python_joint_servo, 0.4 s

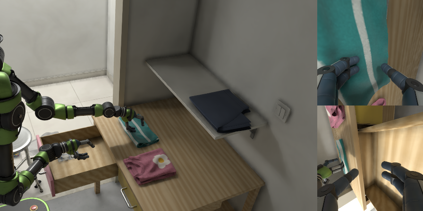R joints -50 -17 100 77 48 104, 474 -7 769, 82 4 -57, -57 -3 -82, 47, tips 0 -33 146, 12 32 147, -12 32 147. L joints -12 29 60 9 -15 169, 807 65 790, 55 -12 -83, 80 -22 56, 44, tips 0 31 145, 12 -30 147, -12 -30 147. Torso joints 547. Base. Camera 53 -1356 2104, 43 69 -58, 88 -46 10
right.servo_j([-0.873, -0.291, 1.737, 1.337, 0.844, 1.819])
right.gripper.move(0.047)
right.move_thumb(0.000, -0.033, 0.146)
right.move_index(0.012, 0.032, 0.147)
right.move_middle(-0.012, 0.032, 0.147)
left.servo_j([-0.205, 0.512, 1.040, 0.151, -0.260, 2.953])
left.gripper.move(0.044)
left.move_thumb(0.000, 0.031, 0.145)
left.move_index(0.012, -0.030, 0.147)
left.move_middle(-0.012, -0.030, 0.147)
torso.move(0.547)
base.move(0.000, 0.000, 0.000)

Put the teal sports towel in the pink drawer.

right.gripper.move(0.048)
left.servo_j([-0.213, 0.427, 1.164, 0.136, -0.291, 2.965])
left.gripper.move(0.048)
left.move_index(0.012, -0.034, 0.147)
left.move_middle(-0.012, -0.035, 0.148)
